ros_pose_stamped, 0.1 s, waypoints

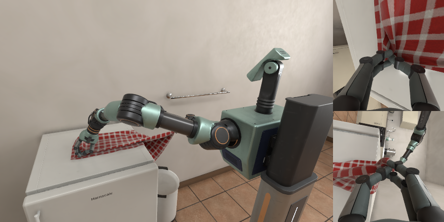R 524 153 899, -50 86 6, -15 -15 98, 0, tips 0 -2 143, 12 4 148, -12 -8 142. L 497 719 872, 18 48 -86, -13 -86 -50, 0, tips 0 9 144, 12 1 146, -12 1 143. Camera -395 687 1419, 83 -43 -35, -44 -90 4
right_pose: {position: {x: 0.5245, y: 0.1528, z: 0.8994}, orientation: {x: 0.246, y: -0.640, z: -0.719, w: 0.116}}
right_gripper: {position: 0.0000}
right_thumb: {thumb_x: 0.0000, thumb_y: -0.0018, thumb_z: 0.1426}
right_index: {index_x: 0.0115, index_y: 0.0041, index_z: 0.1478}
right_middle: {middle_x: -0.0115, middle_y: -0.0084, middle_z: 0.1424}
left_pose: {position: {x: 0.4975, y: 0.7191, z: 0.8719}, orientation: {x: -0.961, y: 0.087, z: -0.069, w: 0.254}}
left_gripper: {position: 0.0000}
left_thumb: {thumb_x: 0.0000, thumb_y: 0.0090, thumb_z: 0.1436}
left_index: {index_x: 0.0115, index_y: 0.0010, index_z: 0.1460}
left_middle: {middle_x: -0.0115, middle_y: 0.0015, middle_z: 0.1435}

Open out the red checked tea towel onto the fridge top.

right_pose: {position: {x: 0.5247, y: 0.1525, z: 0.8991}, orientation: {x: 0.247, y: -0.640, z: -0.718, w: 0.114}}
right_gripper: {position: 0.0003}
right_thumb: {thumb_x: 0.0000, thumb_y: 0.0239, thumb_z: 0.1241}
right_index: {index_x: 0.0115, index_y: -0.0239, index_z: 0.1311}
right_middle: {middle_x: -0.0115, middle_y: -0.0236, middle_z: 0.1314}
left_pose: {position: {x: 0.4986, y: 0.7185, z: 0.8687}, orientation: {x: -0.969, y: 0.087, z: -0.021, w: 0.229}}
left_thumb: {thumb_x: 0.0000, thumb_y: -0.0194, thumb_z: 0.1255}
left_index: {index_x: 0.0115, index_y: 0.0248, index_z: 0.1303}
left_middle: {middle_x: -0.0115, middle_y: 0.0195, middle_z: 0.1321}
